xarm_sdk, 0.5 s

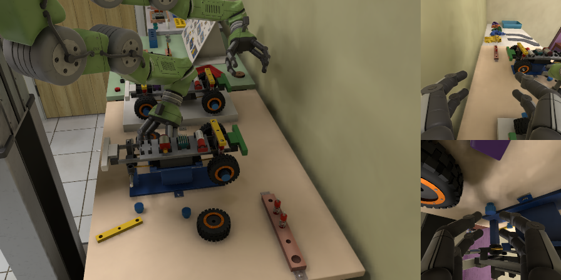R 250 18 50, -43 -56 -71, 79 -62 0, 30, tips 19 -23 146, 18 23 146, -18 23 147, -18 -23 147. L 579 201 210, 1 -91 -42, -100 -1 0, 84, tips 19 50 146, 18 -50 146, -18 -50 146, -18 50 146. Base. Camera 281 -809 670, 14 80 -58, 99 -17 0
right.set_servo_cartesian([250.3, 17.5, 50.5, 179.7, 45.0, 51.7])
right.set_gripper_position(201)
right.move_thumb(18.7, -22.9, 146.4)
right.move_index(18.4, 22.9, 146.4)
right.move_middle(-18.4, 22.6, 146.6)
right.move_ring(-18.4, -22.6, 146.8)
left.set_servo_cartesian([579.1, 200.7, 210.3, -179.6, -65.0, -89.6])
left.set_gripper_position(569)
left.move_thumb(18.8, 50.2, 146.4)
left.move_index(18.4, -50.2, 146.5)
left.move_middle(-18.4, -50.4, 146.3)
left.move_ring(-18.4, 50.2, 146.5)
base.move(0.0, 0.0, 0.0)

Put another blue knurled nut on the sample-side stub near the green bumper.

right.set_servo_cartesian([239.6, 3.1, 33.1, 179.7, 44.9, 51.8])
right.set_gripper_position(111)
right.move_thumb(18.7, -16.8, 146.4)
right.move_index(18.4, 17.9, 146.4)
right.move_middle(-18.4, 17.1, 146.6)
right.move_ring(-18.4, -16.6, 146.8)
left.set_servo_cartesian([579.2, 200.7, 210.4, -179.4, -65.0, -89.8])
left.move_middle(-18.4, -50.7, 146.3)
left.move_ring(-18.4, 49.9, 146.5)
